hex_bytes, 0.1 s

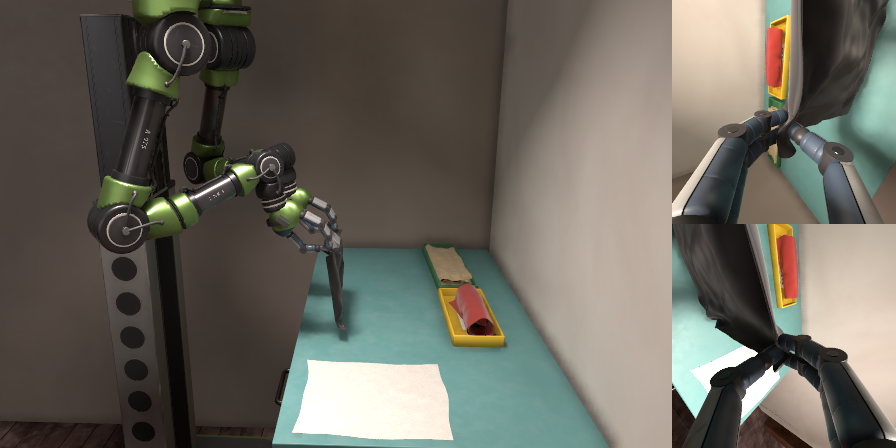R -25 435 1294, 82 57 -4, 57 -82 -3, 0, tips 0 -8 145, 12 2 146, -12 4 146. L -15 452 1495, 82 57 -5, -57 82 4, 0, tips 0 6 146, 12 -4 147, -12 -5 146. Base. Camera 1491, 0 28 96, 100 1 0

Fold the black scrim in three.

8028037F77FC7FE80EFFF8008008008008008008008008008067F87F6800800800FF0800800800800800800800800800800800800
